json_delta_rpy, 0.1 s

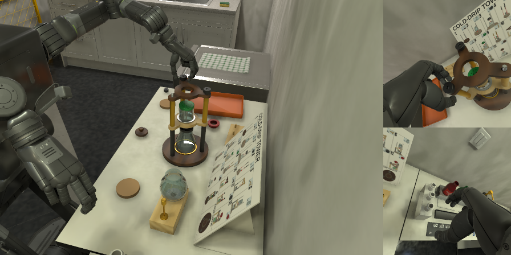R 399 -268 342, 0 0 -100, 94 -34 0, 69, tips 16 5 124, 21 90 125, 4 89 125, -10 40 66, -21 39 60. L 463 349 317, -1 0 -100, -99 -13 1, 35, tips 15 -22 125, 24 -71 126, 6 -72 126, -10 -41 65, -22 -39 59. Base. Camera 698 -570 803, -16 78 -61, 97 23 4

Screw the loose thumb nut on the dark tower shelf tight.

{"left": {"position": {"x": 0.3, "y": 0.1, "z": 0.5}, "rotation": {"roll": 0.1, "pitch": -0.2, "yaw": 11.5}}}
